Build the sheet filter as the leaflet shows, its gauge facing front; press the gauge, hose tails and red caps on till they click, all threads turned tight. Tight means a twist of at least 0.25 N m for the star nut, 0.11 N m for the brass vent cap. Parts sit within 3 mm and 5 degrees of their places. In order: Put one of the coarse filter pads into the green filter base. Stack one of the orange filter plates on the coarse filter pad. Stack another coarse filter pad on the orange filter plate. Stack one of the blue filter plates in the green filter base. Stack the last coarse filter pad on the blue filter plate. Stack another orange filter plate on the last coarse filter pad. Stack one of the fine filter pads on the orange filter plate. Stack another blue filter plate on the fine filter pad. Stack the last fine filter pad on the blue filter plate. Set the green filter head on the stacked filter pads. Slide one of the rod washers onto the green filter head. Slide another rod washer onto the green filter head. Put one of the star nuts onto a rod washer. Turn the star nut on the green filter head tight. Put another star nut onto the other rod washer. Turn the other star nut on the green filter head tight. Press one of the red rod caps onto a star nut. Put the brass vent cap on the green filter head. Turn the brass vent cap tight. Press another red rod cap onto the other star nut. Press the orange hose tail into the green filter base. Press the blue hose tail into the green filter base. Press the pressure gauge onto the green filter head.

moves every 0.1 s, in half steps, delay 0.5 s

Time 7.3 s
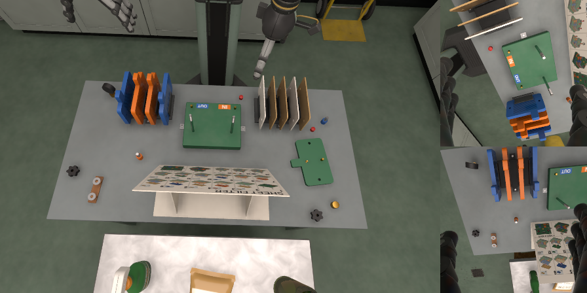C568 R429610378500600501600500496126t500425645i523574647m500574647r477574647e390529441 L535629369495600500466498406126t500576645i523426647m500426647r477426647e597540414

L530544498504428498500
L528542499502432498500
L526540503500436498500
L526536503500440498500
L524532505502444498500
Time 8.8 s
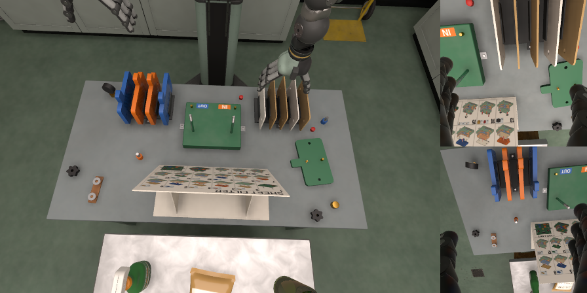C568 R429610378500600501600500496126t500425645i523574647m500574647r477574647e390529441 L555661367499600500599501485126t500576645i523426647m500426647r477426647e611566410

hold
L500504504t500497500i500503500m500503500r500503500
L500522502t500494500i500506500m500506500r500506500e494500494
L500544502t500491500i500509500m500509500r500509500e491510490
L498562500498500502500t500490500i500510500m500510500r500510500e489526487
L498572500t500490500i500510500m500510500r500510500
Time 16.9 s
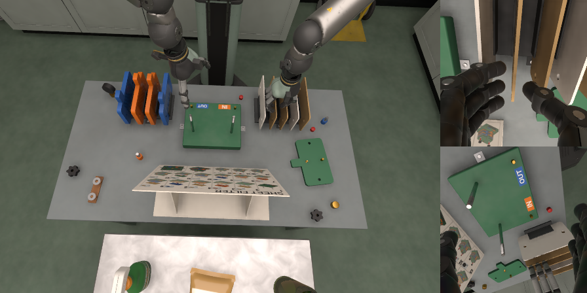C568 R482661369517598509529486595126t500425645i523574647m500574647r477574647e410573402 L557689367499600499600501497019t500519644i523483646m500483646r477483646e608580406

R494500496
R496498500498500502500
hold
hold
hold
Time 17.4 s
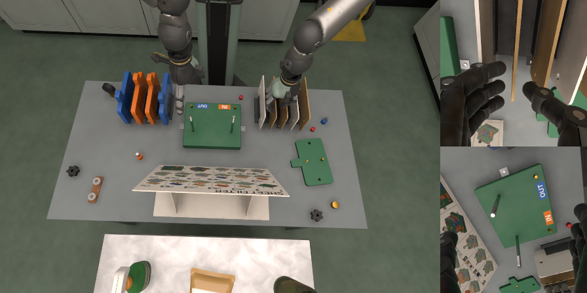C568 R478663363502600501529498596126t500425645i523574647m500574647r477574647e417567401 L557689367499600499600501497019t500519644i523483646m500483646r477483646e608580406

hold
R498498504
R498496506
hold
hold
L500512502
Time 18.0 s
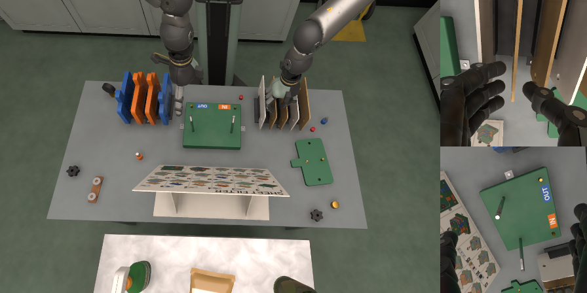C568 R477663362500600500529500596126t500425645i523574647m500574647r477574647e418567400 L557689367499600499600501497019t500519644i523483646m500483646r477483646e608580406

L500526504
R498500502 L498532504
L498528502
L498518502
hold
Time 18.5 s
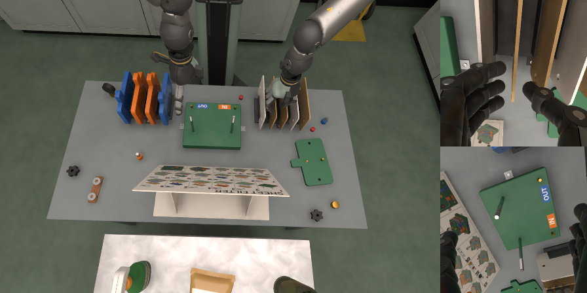C568 R477663363500600500529500596126t500425645i523574647m500574647r477574647e418566401 L557689367499600499600501497019t500519644i523483646m500483646r477483646e608580406

hold
Lr500499500
hold
R498498502
hold
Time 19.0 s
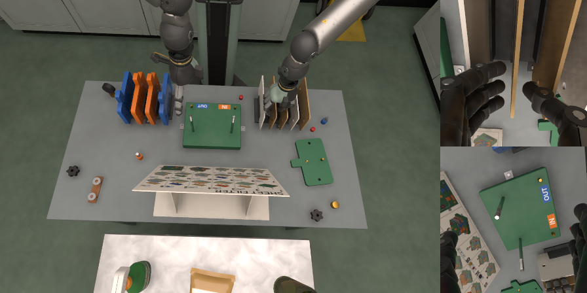C568 R477663363500600500529500596126t500425645i523574647m500574647r477574647e418566401 L557697368500600500600500497019t500520644i523483646m500483646r477483646e607584405

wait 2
Lt500498500i500503500m500503500r500502500
Lt500496500i500505500m500505500r500504500
hold
L498498502t500496500i500505500m500505500r500504500
Lt500496500i500505500m500505500r500504500
Lt500496500i500505500m500505500r500504500
Lt500496500i500505500m500505500r500504500
Lt500496500i500505500m500505500r500504500
Lt500496500i500505500m500505500r500504500
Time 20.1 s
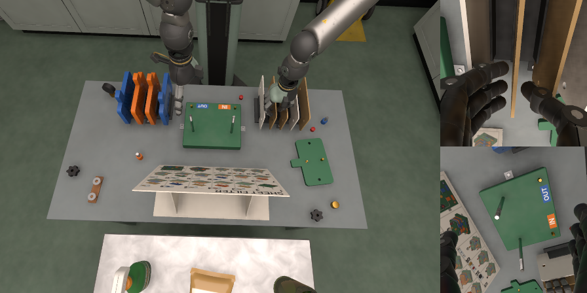C568 R477663363500600500529500596126t500425645i523574647m500574647r477574647e418566401 L557697367499600499600501497013t500517644i523486646m500486646r477485646e607584405

Lt500501500i500501500m500501500r500505500
L498498502t500495498i500504498m500504498r500502499
Lt500482491i500510495m500510495r500508496
Lt500470482i500516492m500516492r500513493
Lt500468479i500518491m500518491r500515492
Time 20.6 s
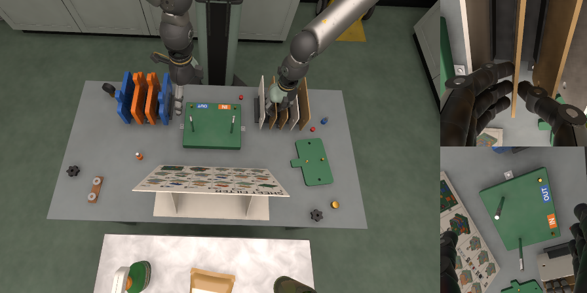C568 R477663363500600500529500596126t500425645i523574647m500574647r477574647e418566401 L557697367499600499600501497002t500512645i523492647m500492647r477491646e607584405

R504498508504506496500e502498500 L498486502r500515492
R513498517507516490500e496494502 L500466502t500470480i500519490e498478502
R517498523511524483500e486500505 L500446502
R515498527513528481500 L500434506
R517500527513530481500 L498418504
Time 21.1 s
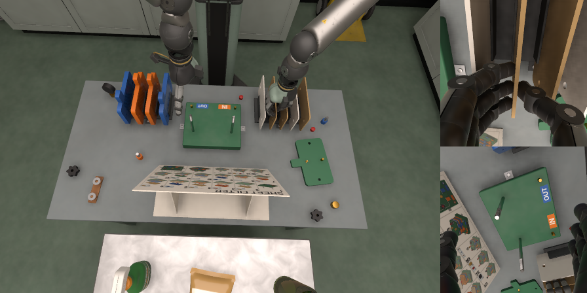C568 R477663363500600500529500596126t500425645i523574647m500574647r477574647e418566401 L556697367499600499600501497000t500510644i523494646m500494646r477494646e607584405

R519498525513530479500 L498404502
R517498525513528479500 L494402502502500502500e507450514
R517498523513528481500 L486408505502500508500e511456517
R519498525515530481500e464542510 L474428503501500518500e517476519
R519498527515530479500 L462460504501500528500
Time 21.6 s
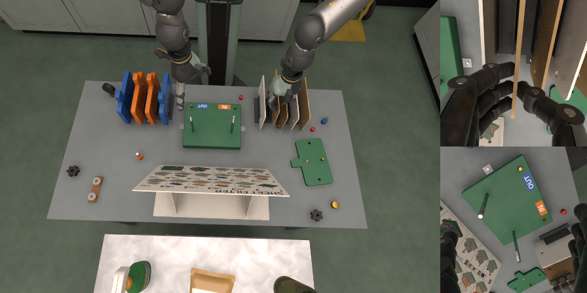C568 R481663368512599508546487588126t500425645i523574647m500574647r477574647e414567402 L557684368499600499600501497000t500509644i523494646m500494646r477494645e609578407

R519498525513528479500 L452484504502500536500
R519498523513528481500 L450494507502500538500t500471481m500519490
R519500525513530481500 L450496507502500538500
R517500525513530479500 L450498507502500538500
R517498527513530479500 L448498507502500540500
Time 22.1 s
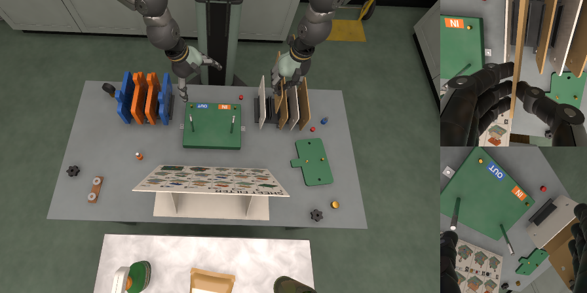C568 R487662374533593514564467569126t500425645i523574647m500574647r477574647e404575404 L552662368489599499599511497000t500509643i523494646m500494646r477494645e614567412

R517498527513528479500 L448498505500500540500
R519498525513528481500 L450498505500500538500
R519500525513530479500 L450498507502500538500e513534509
R519500527513530479500 L450498507502500538500e510534505
R517500527513528481500 L454500506502500536500e506538504
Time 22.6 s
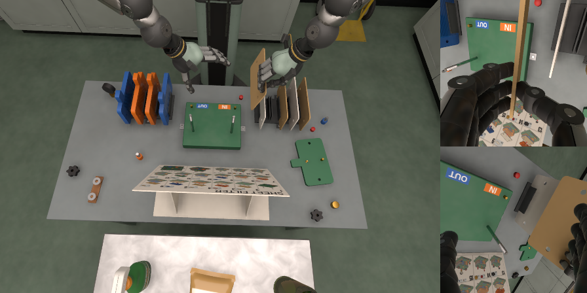C568 R493662380553584513573447544126t500425645i523574647m500574647r477574647e393586410 L538660369456590501590544498000t500509643i523494646m500494646r477494645e622575418

R519498525513528481500 L466500506499500526500
R519498523511526481500 L484498503499500512500
R513498519509520485500 L496498502
R505498512504510492500
hold
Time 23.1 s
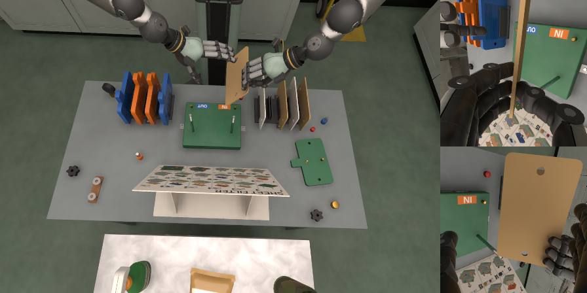C568 R499662387569572506570431516126t500425645i523574647m500574647r477574647e384597418 L524660369428569501569572498000t500509643i523494646m500494646r477494646e626585422

hold
hold
hold
hold
L500498504
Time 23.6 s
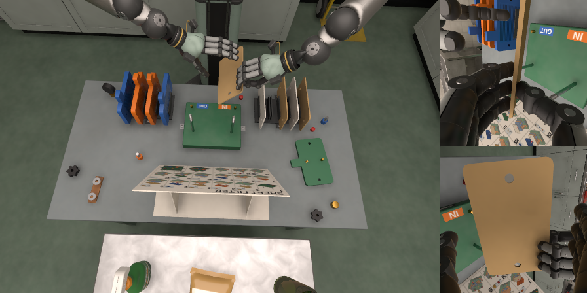C568 R503661391578563499563422498126t500425645i523574647m500574647r477574647e379604424 L521659369422563501563578497000t500509643i523494646m500494646r477494646e627588423

hold
R500498502
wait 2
R512508503498500504500
R526516503498502506500 Lt500472482i500519490
R534522502498502506500
R534524502e531508472
R528522501498500502500e525508479
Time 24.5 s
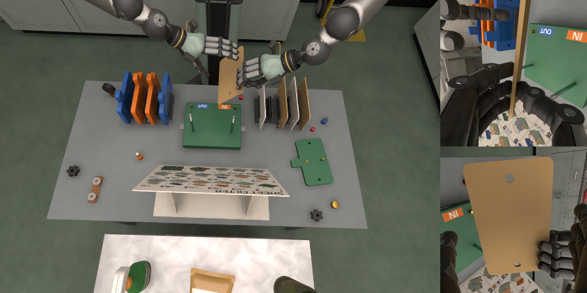C568 R503661391578563499563422499126t500425645i523574647m500574647r477574647e379604424 L521660369422563501563578498000t500509643i523494646m500494646r477494646e627588423

R520516501
R510510503
hold
hold
R500498502
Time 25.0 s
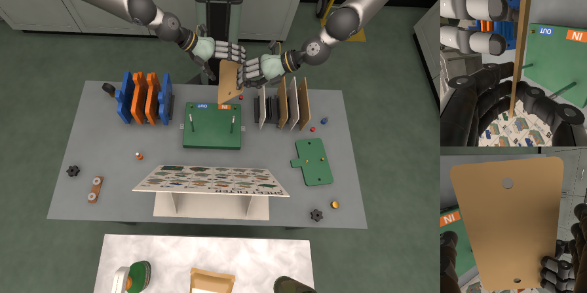C568 R510667391575566498566425499126t500425645i523574647m500574647r477574647e385606419 L521660369422563501563578498000t500509643i523494646m500494646r477494646e627589423

R500498502t500501500i500499500m500499500r500499500
Rt500505500i500495500m500495500r500495500
Rt500508500i500492500m500492500r500492500
Rt500510500i500490500m500490500r500490500
Rt500510500i500489500m500489500r500489500
Rt500505500i500501500m500501500r500501500 Lm500520489
Rt500502502i500501501m500501501r500501501
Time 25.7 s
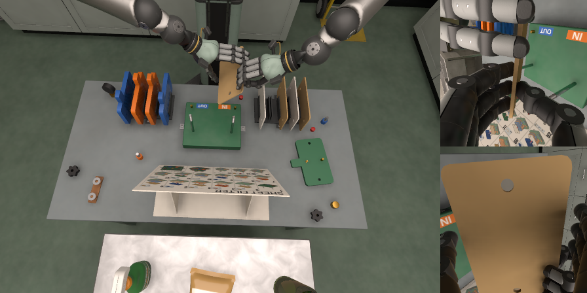C568 R512669391575566497566425499126t500425645i523573647m500573647r477573647e388607417 L521660369422563501563578498000t500509643i523494646m500494646r477494646e627589423

Rt500511504i500497502m500497502r500497502
Rt500519504i500490502m500490502r500490502
hold
Rt500519502i500489501m500489501r500490501
hold
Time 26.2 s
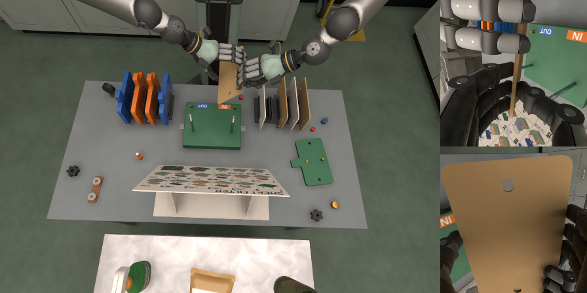C568 R512669391575566497566425499112t500434645i523564647m500564647r477564647e388607417 L521660369422563501563578498000t500509643i523494646m500494646r477494646e627589423

hold
Rt500520502
hold
Lt500478488i500515492m500515492r500512494
Lt500492497i500505498m500505498r500504499
Lt500501500i500499500m500499500r500499500
hold
L498500504500498500500t500501500
Li500500499m500500499r500499499
L500496502500500500500t500502500i500497500m500497500r500497500
L512484501t500508500i500491500m500491500r500492500
L528470501t500514500i500486500m500486500r500489501
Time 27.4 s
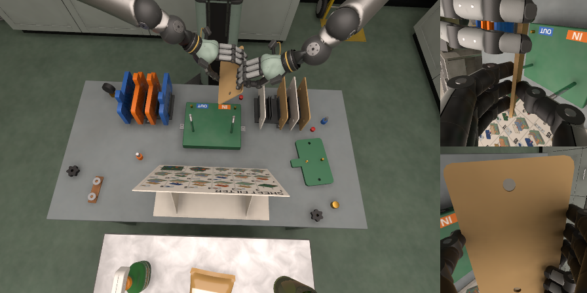C568 R512669391575566497566425499109t500436646i523562647m500562647r477562648e388607417 L521659369422563501563578498000t500511644i523493647m500493647r477492646e627588423

L546464502t500515501i500486500m500486500r500487501
R498498502498498502500 L560466501t500514501i500487500m500487500r500487501
R491496490494486506500 L570480500t500513500i500488500m500488500r500487500
R487496475489472513500 L572492500t500513500i500488500m500488500r500488500
R482494465485462519500 L562498499t500513500i500488500m500488500r500488500e511490523
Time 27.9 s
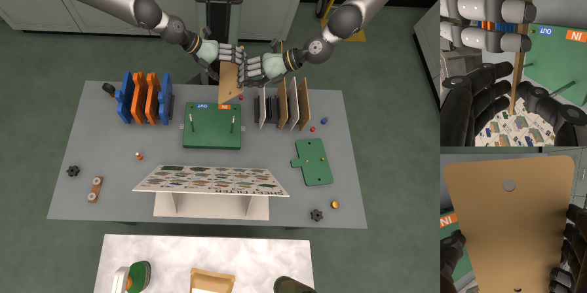C568 R512669391575566497566425499109t500436646i523563647m500562647r477562648e388607417 L523658369422563501563578498009t500515644i523488647m500488647r477488646e628588424

R480494463483458521500 L546500498t500513500i500488500m500488500r500488500
R478492463481458521500 L524498499t500513500i500488500m500488500r500488500
R478494465481456521500 Lt500513500i500488500m500488500r500487500
R478494465483456521500 L496498504t500513500i500488500m500488500r500487500
R478494465483456521500 Lt500513500i500488500m500488500r500488500
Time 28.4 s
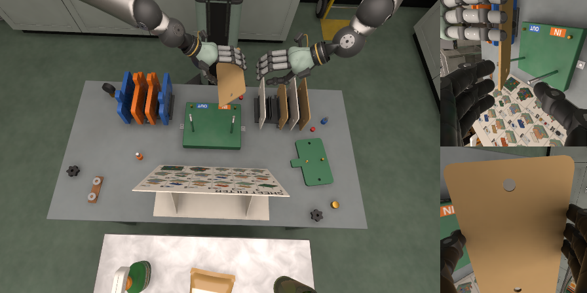C568 R510668387570571504570430514109t500436646i523563647m500562647r477562648e390604414 L541652369422563500563578498048t500534645i523469647m500469647r477469647e635585434

R480496463481456521500e569442470 Lt500513500i500488500m500488500r500488500
R480500465481458521500e567444474 Lt500513500i500488500m500488500r500488500
R480504465481458521500 Lt500512500i500488500m500488500r500488500
R478506467481456521500 Lt500510500i500488499m500488499r500488499
R478510465481456521500 Lt500511500i500489500m500489500r500489500
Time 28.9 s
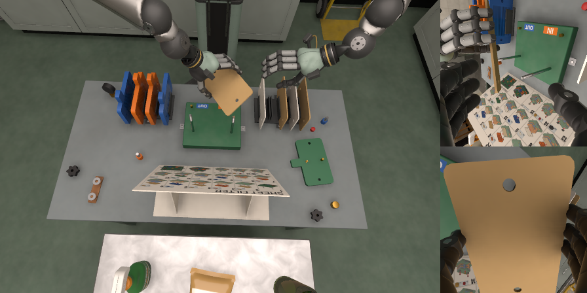C568 R504668377551584516567449554109t500436646i523563647m500562647r477562648e403591404 L545652369422563501563578498082t500552645i523452647m500451647r477451647e636584436

R480514465481456521500 Li500491500m500491500r500491500
R480518465481458521500 Lm500495500r500495500
R480520467481458521500 Li500498500
R480522471483462519500
R483522477485468515500
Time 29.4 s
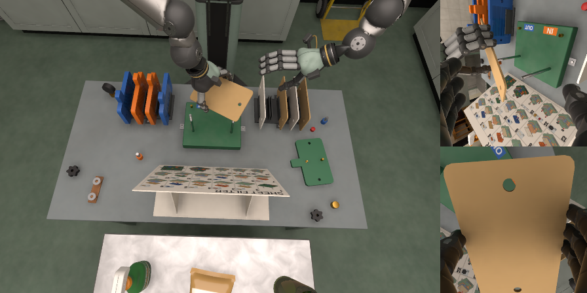C568 R499669366527595517545472585109t500436646i523563647m500562647r477562648e420577398 L545652369422563501563578498117t500568645i523434647m500433647r477433647e636584436

R487528485489476511500
R491530490492486508500
R494520498496494504500
hold
hold
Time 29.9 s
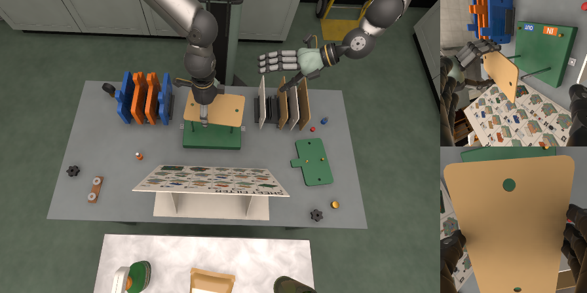C568 R494675356505600507512493599109t500436646i523563647m500562647r477562648e437571397 L546652369422563501563578498126t500575645i523426647m500426647r477426647e636584436

R498498502
hold
Rt500518502i500489502
R498502502498498500500
R498506502496498500500
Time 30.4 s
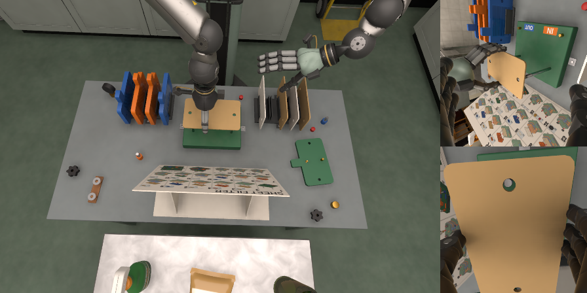C568 R492681354500600503502497600109t500436646i523563647m500562647r477562648e441573396 L545652369422563501563578498126t500575645i523426647m500426647r477426647e636584436

R498510502
R498510502
R498512502
R498510502
R498506502
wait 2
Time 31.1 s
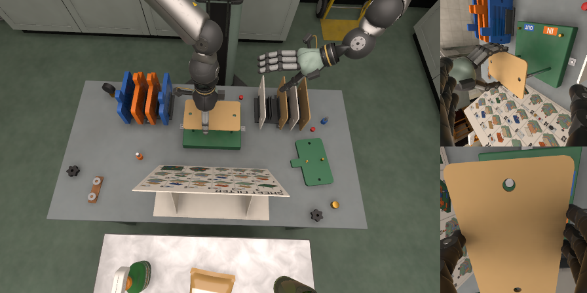C568 R492682354500600501501499600109t500436646i523562647m500562647r477562648e441574396 L545652369422563501563578498126t500575645i523426647m500426647r477426647e636584436

hold
R498500502
R500512502
R500550502
R500586502
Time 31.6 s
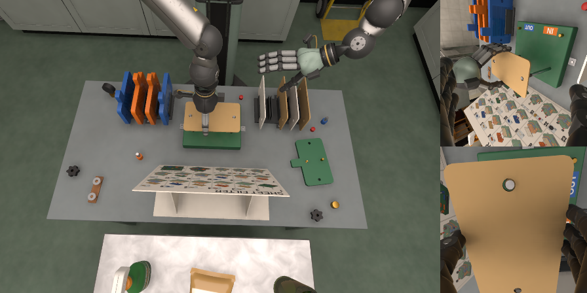C568 R492685354500600501501499600109t500436646i523562647m500562647r477562648e442576396 L545652369422563501563578498126t500575645i523426647m500426647r477426647e636584436

R498588500
R500566500
R500556502
R498554502
R498540502
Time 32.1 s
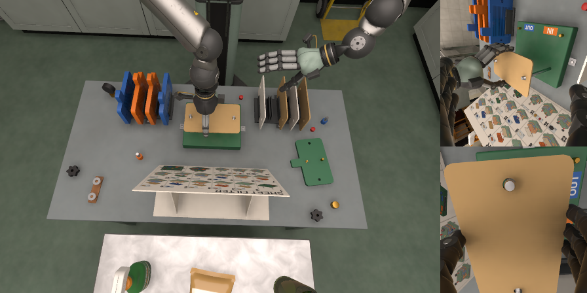C568 R493689354500600501501499600109t500436646i523563647m500562647r477562647e443579395 L545652369422563501563578498126t500575645i523426647m500426647r477426647e636584436

R498520502
R498506502
hold
hold
hold
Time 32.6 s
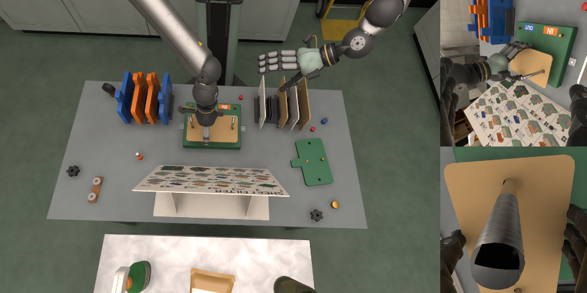C568 R493709354500600501501499600109t500436646i523563647m500563647r477562647e447593396 L545652369422563501563578498126t500575645i523426647m500426647r477426647e636584436

Rt500513502i500492501m500492501r500492501
Rt500504501i500497501m500497501r500497501
Rt500499500i500501500m500501500r500501500
hold
Rt500499500i500501500m500501500r500501500
Rm500501500r500501500
R498500502t500497500i500503500m500503500r500503500
Rt500493500i500507500m500507500r500507500
Rt500492499i500508500m500507500r500508500
Ri500505500r500505500
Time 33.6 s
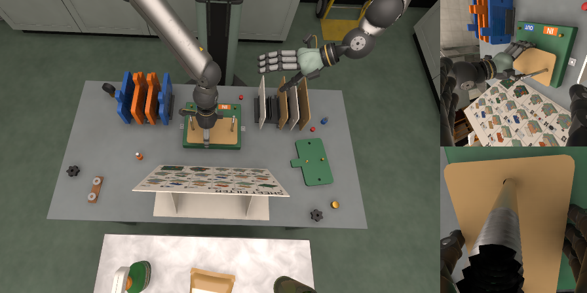C568 R493712354500600501501499600112t500434646i523564647m500564647r477564647e448595396 L545652369422563501563578498126t500575645i523426647m500426647r477426647e636584436

Rt500498500i500501500m500501500r500501500
R498484504t500506500i500495500m500496500r500495500 L490500501496510494500
R498460504t500510500i500492500m500492500r500492500 L480504497489522487500
R498436500t500511499i500490499m500490499r500490499 L470506494483532481500
R496416502t500509499i500490499m500489499r500490499 L464506492479540475500
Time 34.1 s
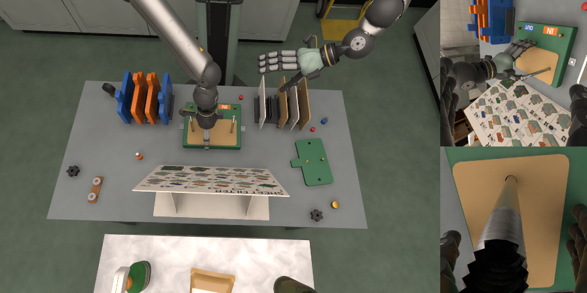C568 R493712354500600501501499600126t500427646i523573647m500572647r477572647e448596396 L545652369422563501563578498126t500575645i523426647m500426647r477426647e636584436

R496404504t500507499i500490499m500490499r500490499 L462506492479542473500
R498396504t500506500i500490500m500490500r500490500 L462508494479542473500
R492404508500506500500t500505500i500489500m500489500r500489500 L462508494479542473500e427452436
R483420517500514500500t500506500i500488500m500488500r500489500 L464508494479542473500
R467444528502524500500t500507500i500488500m500488500r500488500 L462508494479542473500
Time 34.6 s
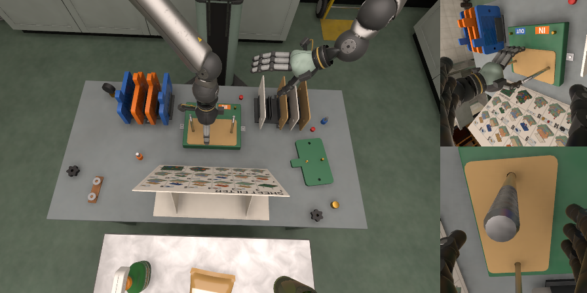C568 R493703354500600500501500600109t500436645i523563647m500563647r477563647e446590395 L541654368430571508569570479126t500575645i523426647m500426647r477426647e631582428

R456476534502532500500t500508499i500488500m500488500r500488500 L462510494479542473500
R448494541500540500500t500509499i500488500m500488500r500488500 L460510494477542475500
R442500547500548500500t500509500i500488500m500488500r500488500 L462510496479540475500
R439502551502552500500t500510500i500488500m500488500r500488500 L462508496479542473500
R439504553502550500500t500510500i500488500m500488500r500488500 L464510496479542473500
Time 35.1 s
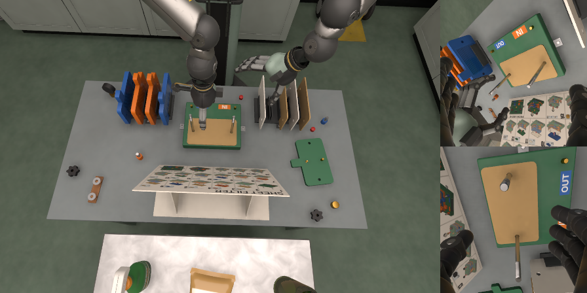C568 R490678356500600500509500600085t500444645i523547646m500547646r477547646e437573396 L532657365456588516566544439126t500575645i523426647m500426647r477426647e613570411

R437504553500550500500t500510500i500490500m500494500r500490500 L466510496479538475500
R439502551500550500500t500511500i500495500m500495500r500495500 L470508498481534479500
R439502551502552500500t500512500i500497500m500497500r500497500 L480504499487524487500
R441504551502552500500t500512500m500497500 L492500500496510494500
R441504551500552500500t500502500m500499500
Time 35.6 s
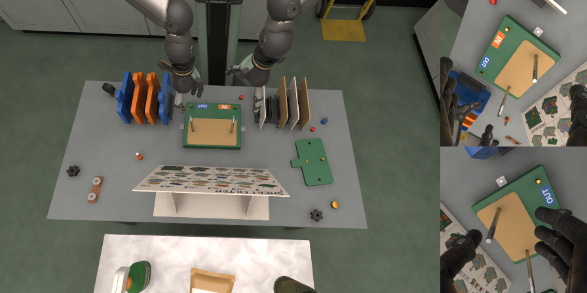C568 R475677367500600500549500587056t500456645i523530647m500530646r477530647e419573399 L522661363485598509543515411126t500575645i523426647m500426647r477426647e591561400

R441502551500550500500t500504498i500496499m500496499r500496499e442506539
R442502549500548500500t500502500i500499500m500499500r500499500
R444502549502548500500t500505500
R446504545502544502500
R454504538500538502500t500504500
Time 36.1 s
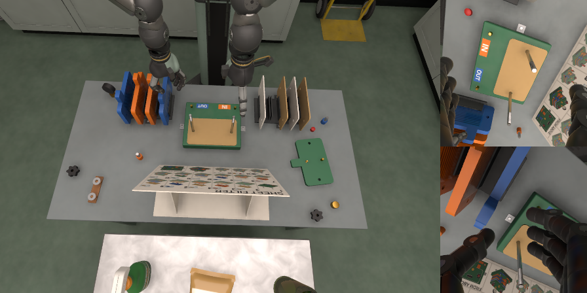C568 R458678380500600500584499554035t500470645i523523646m500523646r477523647e399576407 L516662361499600500523500403126t500575645i523426647m500426647r477426647e575557397

R466510530500530500500t500506498i500497499m500497499r500497499
R475518523500522500500t500501500i500501500m500501500r500501500
R487516515500512500500
Rt500499501
hold
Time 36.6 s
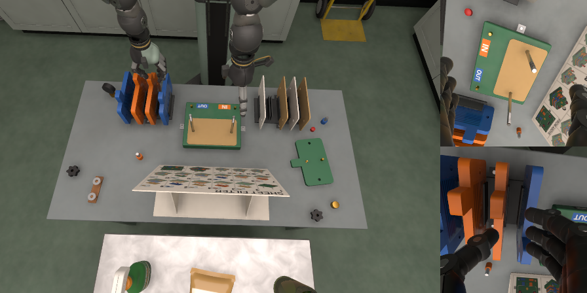C568 R442679392500600501599500513029t500474645i523521646m500521646r477521646e382579419 L516662361499600500523500403126t500575645i523426647m500426647r477426647e575557397

R502498502
hold
hold
R502498502
R504498502 L504498504
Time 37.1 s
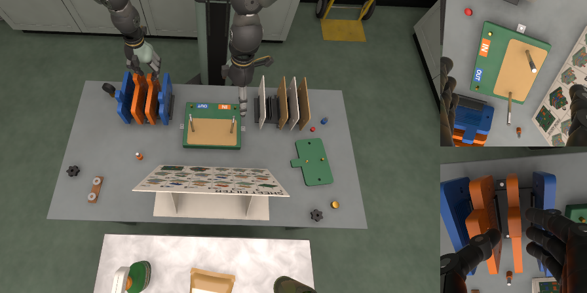C568 R437682396500600501600500499028t500476645i523522646m500522646r477522646e376581425 L516662361499600500523500403126t500575645i523426647m500426647r477426647e575557397

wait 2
L502500502
hold
R502502502
R502512502
R504522502 L502498502
R504528502
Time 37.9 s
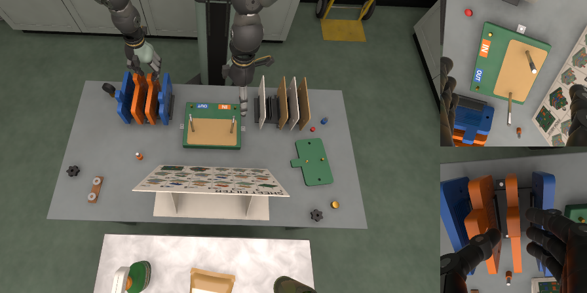C568 R437682396500600501600500499028t500476645i523522646m500522646r477522646e376581425 L517662362499600500523500403126t500575645i523426647m500426647r477426647e575557397

R502526502e508510492
R502514502 Le494496500
R500502502
hold
R502498504500502500500
hold
